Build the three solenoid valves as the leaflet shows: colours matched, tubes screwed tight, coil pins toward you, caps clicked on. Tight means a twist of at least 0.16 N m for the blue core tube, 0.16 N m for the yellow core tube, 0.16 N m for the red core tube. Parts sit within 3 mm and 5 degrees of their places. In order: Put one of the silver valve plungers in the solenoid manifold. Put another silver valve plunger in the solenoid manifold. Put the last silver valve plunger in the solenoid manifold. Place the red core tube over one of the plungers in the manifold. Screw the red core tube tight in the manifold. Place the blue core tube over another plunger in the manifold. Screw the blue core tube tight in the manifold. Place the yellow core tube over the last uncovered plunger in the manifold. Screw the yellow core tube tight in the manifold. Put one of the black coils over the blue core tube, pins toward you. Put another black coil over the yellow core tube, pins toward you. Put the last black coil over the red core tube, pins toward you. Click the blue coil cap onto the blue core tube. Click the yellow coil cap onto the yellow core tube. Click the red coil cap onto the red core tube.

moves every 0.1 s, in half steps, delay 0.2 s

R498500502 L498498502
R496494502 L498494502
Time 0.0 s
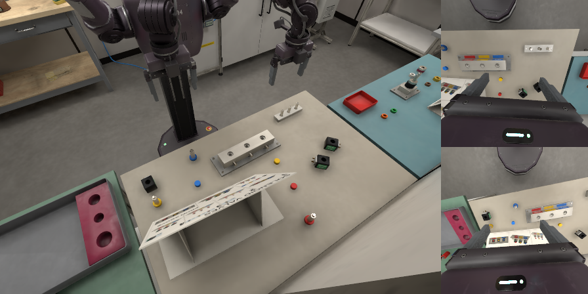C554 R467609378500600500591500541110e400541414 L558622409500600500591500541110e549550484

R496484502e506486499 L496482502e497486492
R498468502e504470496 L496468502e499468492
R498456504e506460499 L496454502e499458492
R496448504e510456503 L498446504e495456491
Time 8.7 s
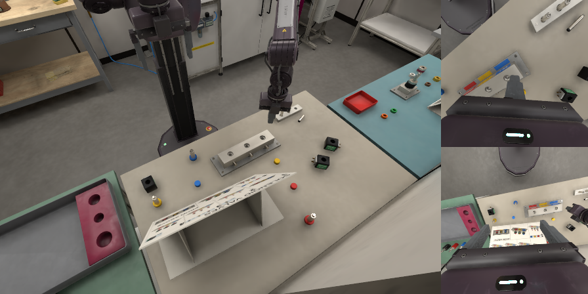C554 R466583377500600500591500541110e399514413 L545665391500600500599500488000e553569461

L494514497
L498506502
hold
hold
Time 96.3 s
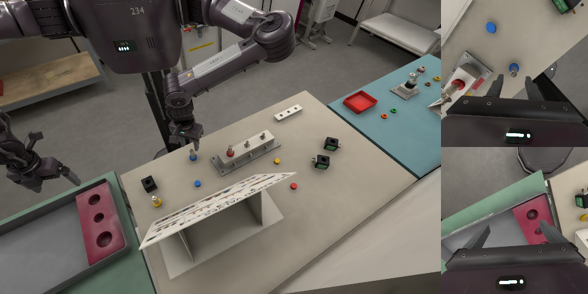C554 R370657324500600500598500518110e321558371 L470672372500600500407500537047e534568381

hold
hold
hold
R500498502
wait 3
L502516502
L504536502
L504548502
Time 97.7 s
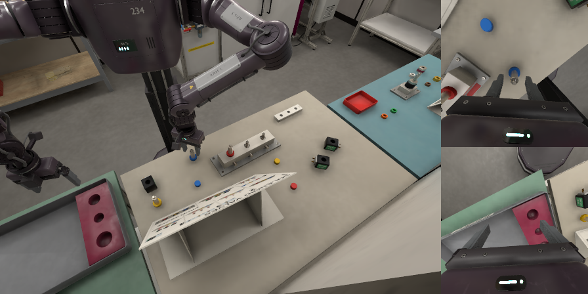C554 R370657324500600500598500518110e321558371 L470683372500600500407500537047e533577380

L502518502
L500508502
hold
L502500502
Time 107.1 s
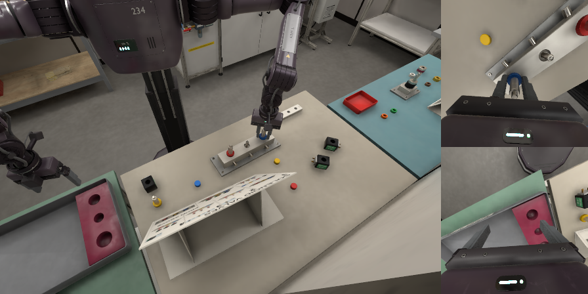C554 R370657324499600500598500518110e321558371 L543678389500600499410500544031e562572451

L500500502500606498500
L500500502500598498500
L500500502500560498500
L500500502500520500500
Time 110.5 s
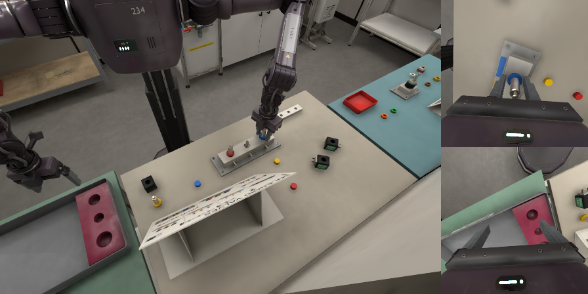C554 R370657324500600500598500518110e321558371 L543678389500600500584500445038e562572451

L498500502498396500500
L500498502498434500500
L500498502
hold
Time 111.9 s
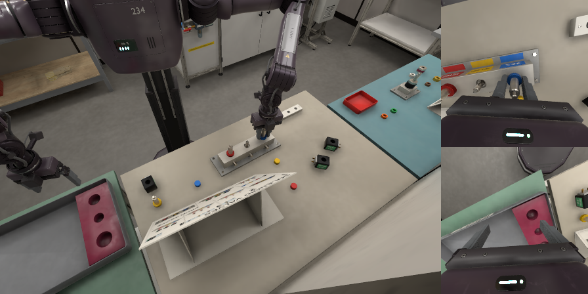C554 R370657324500600500598500518110e321558371 L543678389500600499597500523031e562572451

L500498502500608500500
L500498502500610498500
L500498502500610498500
L500498502500610498500
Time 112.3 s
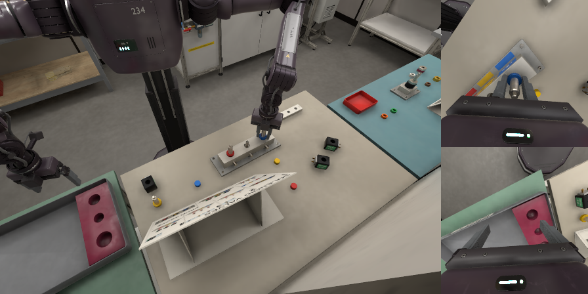C554 R370657324499600500598500518110e321558371 L543678389500600499581500442031e562572451

L498498502500608498500
L498498502500608498500
L498498502500610498500
L498498502500610500500
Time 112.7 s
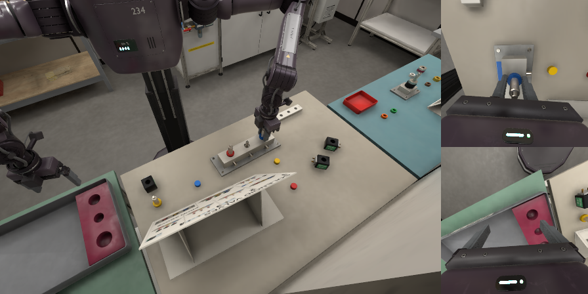C554 R370657324499600500598500518110e321558371 L543678389500600500511500401031e562572451

L498498502500610500500
L498500502500610500500
L498498502500608500500
L498498502500608498500
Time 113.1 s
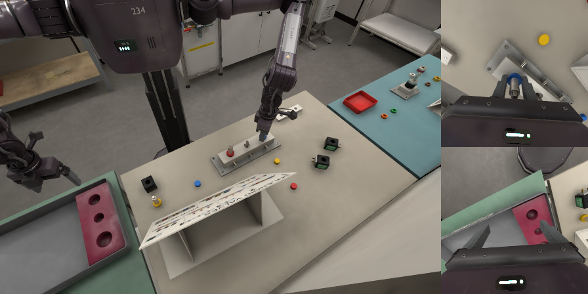C554 R370657324499600500598500518110e321558371 L543678389500600499441500419031e562572451

L498500504500610498500
L498498504500610500500
L498498504502608498500
L500498504502608498500
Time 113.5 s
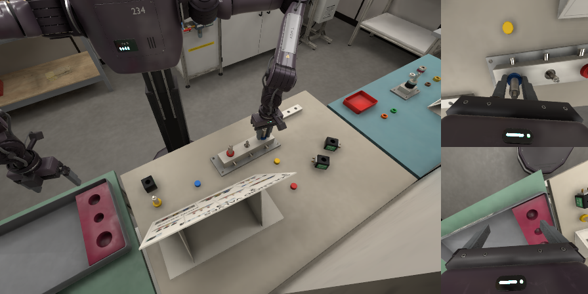C554 R370657324499600500598500518110e321558371 L543679389500600499400500490031e562572451

L500498504500610500500
L500498504500610500500
L500498504500610498500
L500498504500584498500
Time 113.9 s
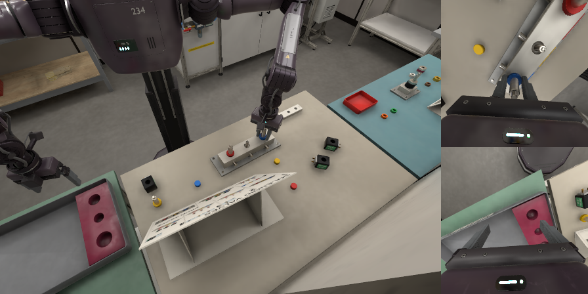C554 R370657324500600500598500518110e321558371 L543679389500600499434500575030e562572451

L500498502500540498500
hold
hold
L500498502500500500514
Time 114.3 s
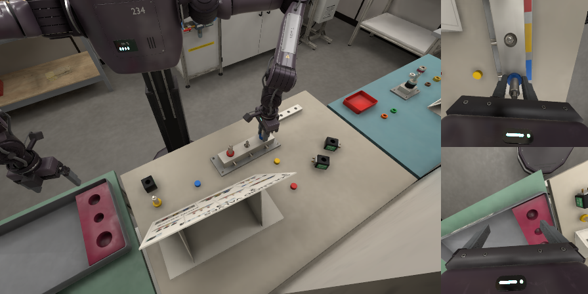C554 R370657324500600500598500518110e321558371 L543679389500600500468500595030e562572451

L500498502500500500507
hold
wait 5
L500498502500492500500
L498500502500454500500
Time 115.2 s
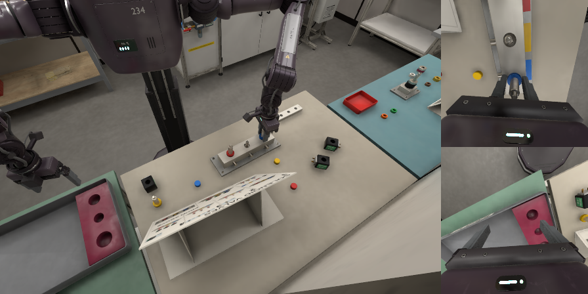C554 R370657324500600500598500518110e321558371 L543679389500600500468500595037e562572451

L498500502500414500500
L500498502498396500500
L500498502498394500500
L498500502500394500500
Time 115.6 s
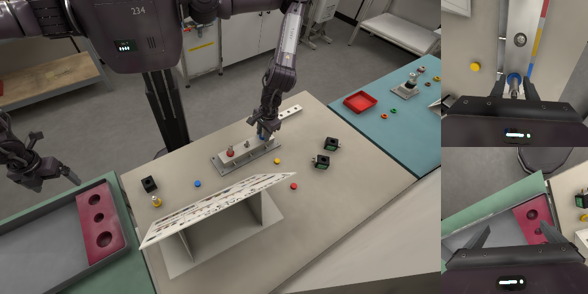C554 R370657324499600500598500518110e321558371 L543679389500600500430500571037e562572451

L498500502500392500500
L500498502500392500500
L500498502500394500500
L500498502498394500500
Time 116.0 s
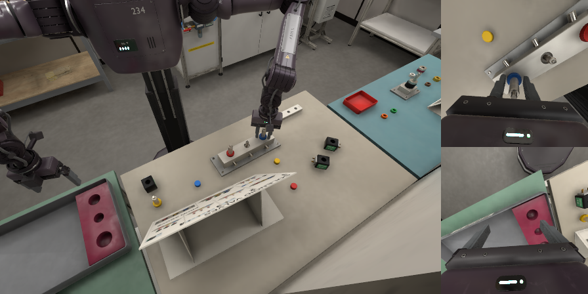C554 R370657324499600500598500518110e321558371 L543679389500600500400500496037e562572450

L500498502498394500500
L500498502500394500500
L498500502500394500500
L498500502500394500500
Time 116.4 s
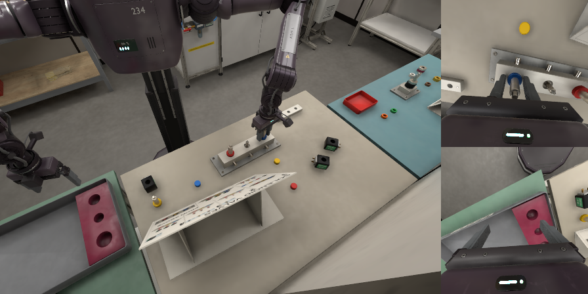C554 R370657324499600500598500518110e321558371 L543679389500600500434500424037e562572451

L500498502498392500500
L500498502498392500500
L498498502500394502500
L498500502500394502500
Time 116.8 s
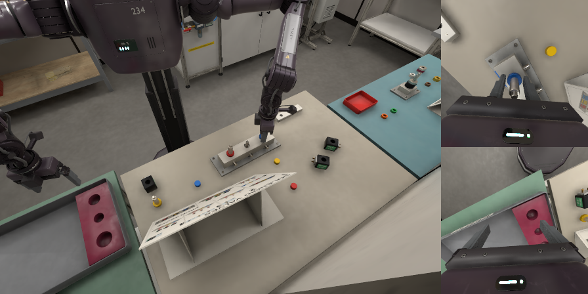C554 R370657324500600500598500518110e321558371 L543679389501600499522499402037e562572451

L500500502500394500500
L500498502500394500500
L498498502500394500500
L498498504500394500500
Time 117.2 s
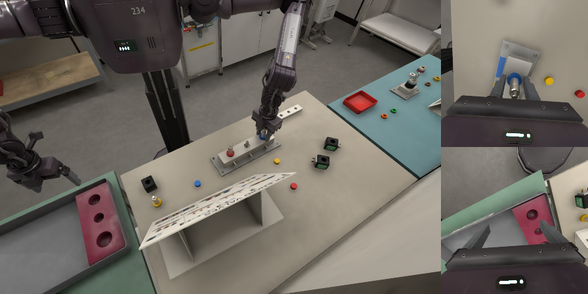C554 R370657324500600500598500518110e321558371 L543679389500600500580500440037e562572451

L498498504500394500500
L500498502498392500500
L500500502498400500500
L498500502500440500500
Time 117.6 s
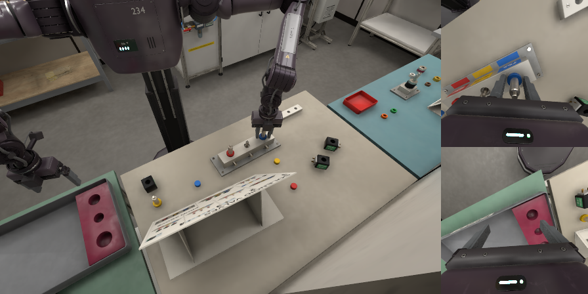C554 R370657324499600500598500518110e321558371 L543679389500600500598500518037e562572451

L498498500500480500500
hold
L500498502
L500498502500500500462
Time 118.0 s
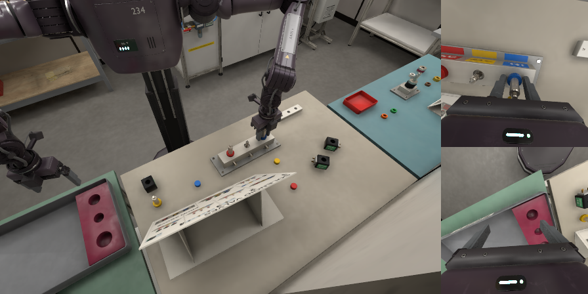C554 R370657324500600500598500518110e321558371 L543679389501600500584500554037e562572450

hold
hold
L498500502
hold
hold
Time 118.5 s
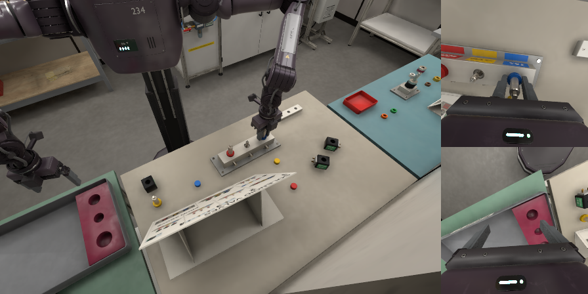C554 R370657324500600500598500518110e321558371 L543679389501600500584500554030e562572450

L500500504500508500500
L500500504500546500500
L500500502500586500500
L500500502500604500500
L500500502500606500500
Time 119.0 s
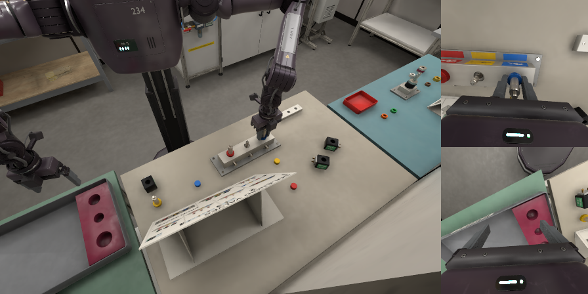C554 R370657324500600500598500518110e321558371 L543679389500600499595500531030e562571451

L500500502500606500500
L500500502500606498500
L500500502500606498500
L500500502500608498500
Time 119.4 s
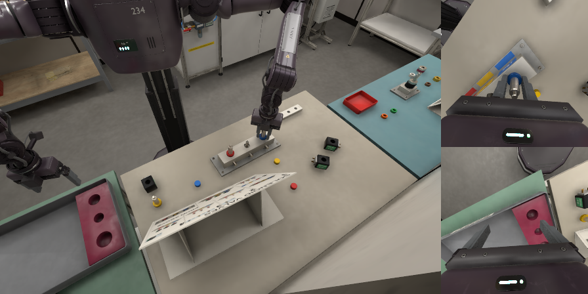C554 R370657324500600500598500518110e321558371 L543679389500600499588500452030e562571451

L500500502500608498500
L500500502500606498500
L500500502500606498500
L500500502500608500500
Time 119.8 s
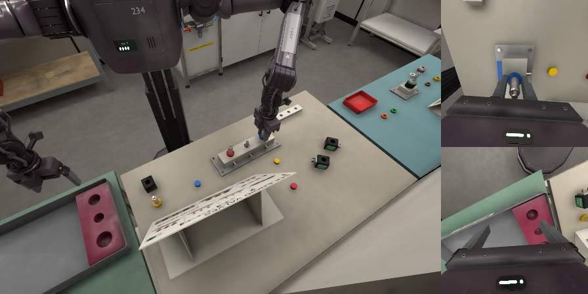C554 R370657324500600500598500518110e321558371 L543679389500600500514500401030e562572450

L500500502500608500500
L500500502500606500500
L500500502500606498500
L500500502500606498500
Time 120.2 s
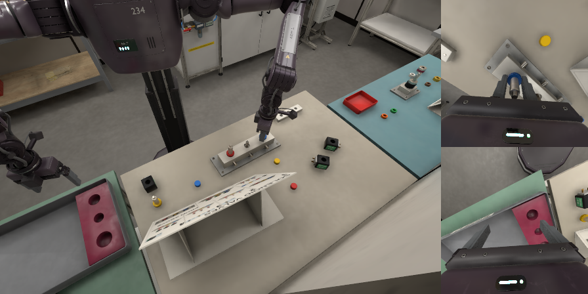C554 R370657324500600500598500518110e321558371 L543679389500600500445500416030e562572450

L500500502500606500500
L500500502500606500500
L500500502500608498500
L498500502500608498500
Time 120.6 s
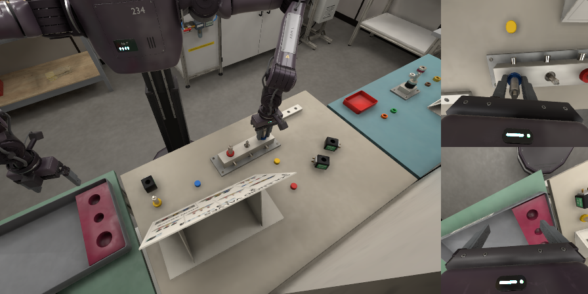C554 R370657324500600500598500518110e321558371 L543679389500600499401500483030e562571450

L498500502500606498500
L498500502500606498500
L498500502500608498500
L498500502500600498500
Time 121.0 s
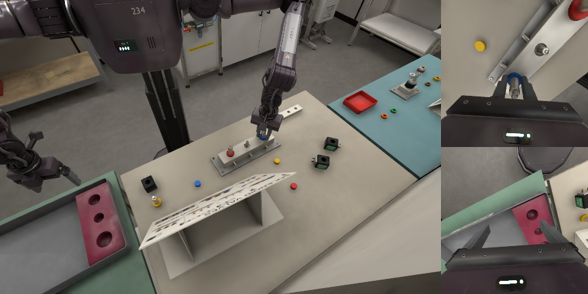C554 R370657324499600500598500518110e321558371 L543679389500600499420500561030e562571450

L498500502500560498500
L498500502500520500500
hold
hold
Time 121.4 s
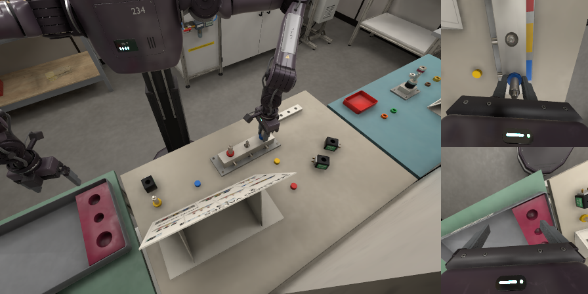C554 R370657324499600500598500518110e321558371 L543679389500600500467500594030e562572450

L498500502500500500514
L498500502500500500508
hold
hold
L500498502500492500500
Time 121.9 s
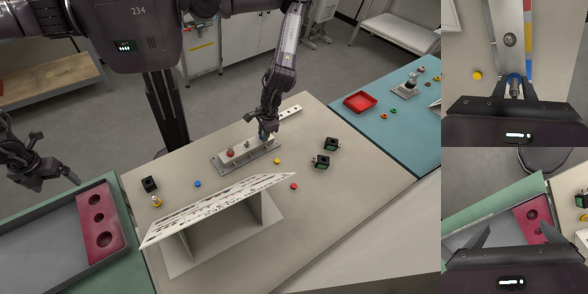C554 R370657324499600500598500518110e321558371 L543679389500600500467500595038e562572450

L500498502500454500500
L502498502500412500500
L500498502498394500500
L500498502498392500500
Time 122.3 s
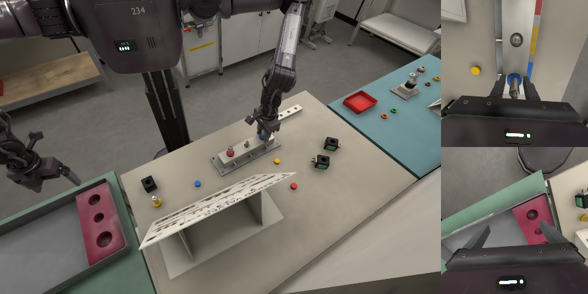C554 R370657324499600500598500518110e321558371 L543679389500600500437500577038e562572450

L500498502500392500500
L500498500500392500500
L500500500498392500500
L500500502498392500500
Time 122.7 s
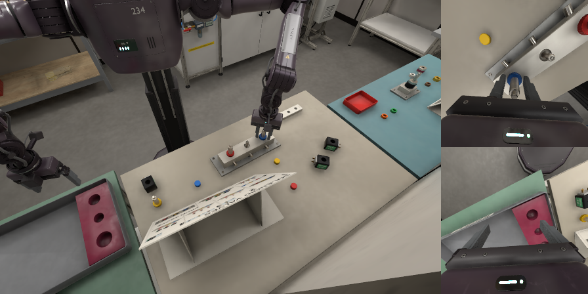C554 R370657324500600500598500518110e321558371 L543679389500600500400500505038e562572450

L498498504500390500500
L498498502500392500500
L500498502500392500500
L500498504500392500500
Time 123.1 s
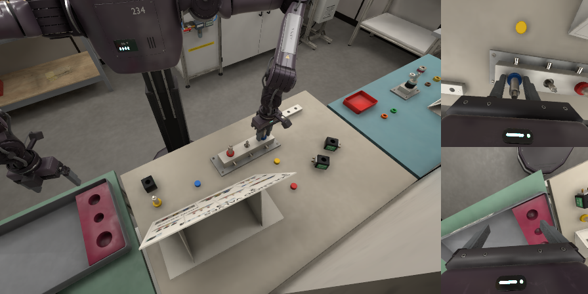C554 R370657324500600500598500518110e321558371 L543679389500600500429500429038e562572450

L500500504500392500500
L500500502498390500500
L498498500498390500500
L498498502500392500500
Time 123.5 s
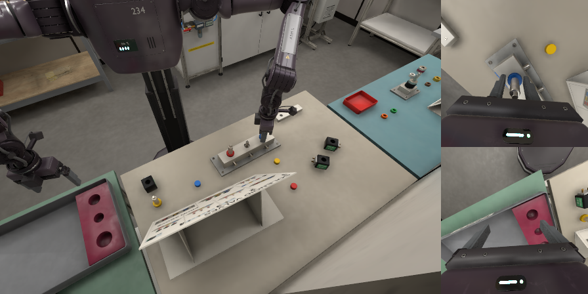C554 R370657324499600500598500518110e321558371 L543679389501600500517499401038e562571450

L498498502500392502500
L500498502498392500500
L500500504500392500500
L498500504500392502500
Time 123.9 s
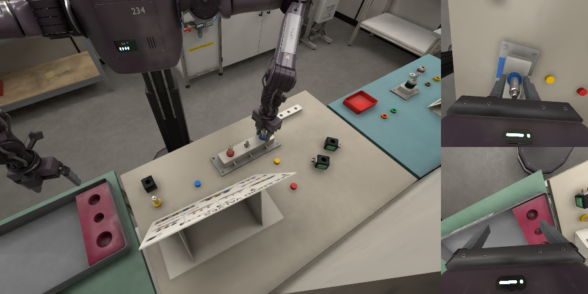C554 R370657324500600500598500518110e321558371 L543679389501600499578499438038e562571450

L498498502500392500500
L500498502500392500500
L498500502498392500500
L500498502498398500500
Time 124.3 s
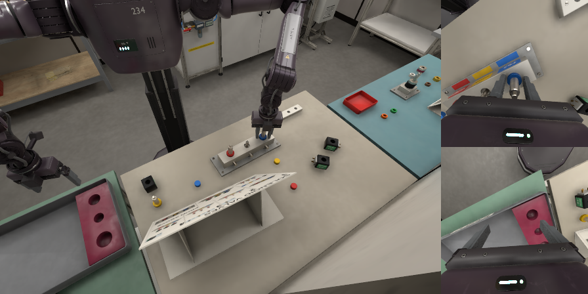C554 R370657324500600500598500518110e321558371 L543679389500600500597500526038e562571450

L500498502500438500500
L498498502500480500500
hold
hold
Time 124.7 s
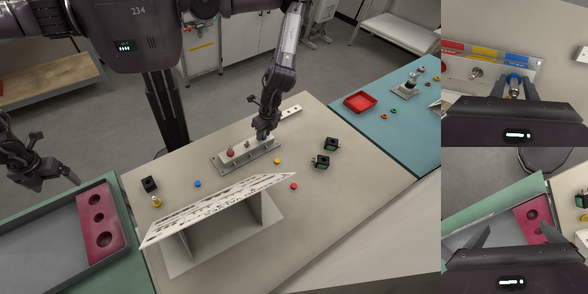C554 R370657324499600500598500518110e321558371 L543679389501600500580500561038e562571450

L500500502500500500462
hold
hold
hold
hold
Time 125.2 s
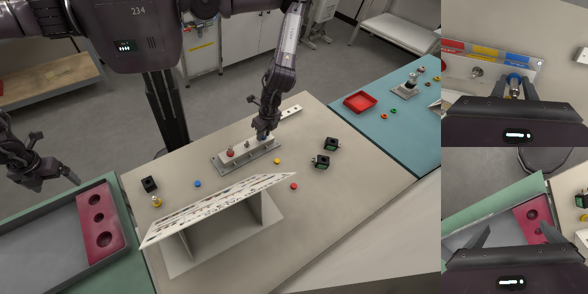C554 R370657324500600500598500518110e321558371 L543679389501600500580500561030e562572450

hold
L500498502500508500500
L500498502500546500500
L500498502500586500500
L500498502500602500500
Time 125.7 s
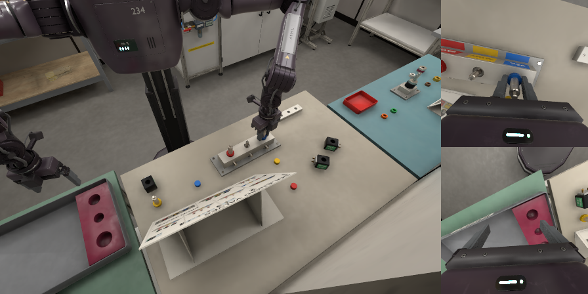C554 R370657324500600500598500518110e321558371 L543679389500600500584500554030e562571450

L500498502500604500500
L500498502500606500500
L500498502500606498500
L500498502500606498500
